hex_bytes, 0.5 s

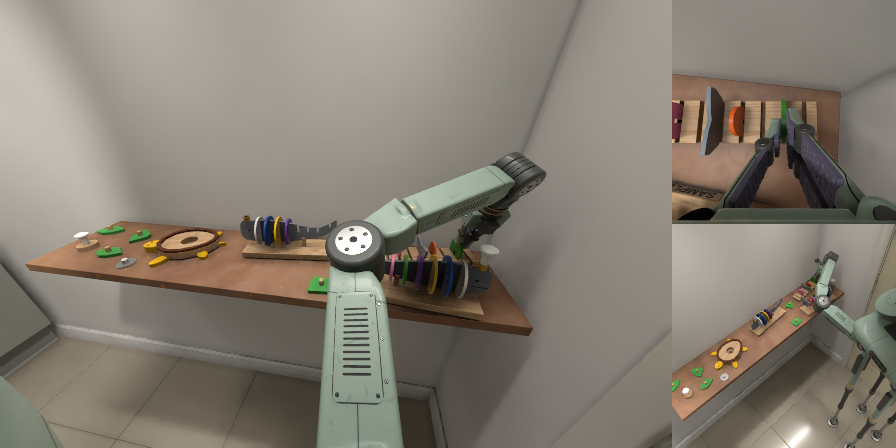R 364 340 551, 3 89 45, 100 0 -6, 5. Base. Head 30 28. Camera 427, 0 46 89, 100 0 0

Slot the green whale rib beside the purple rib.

9976DE4F3800800800FFF800800800800800
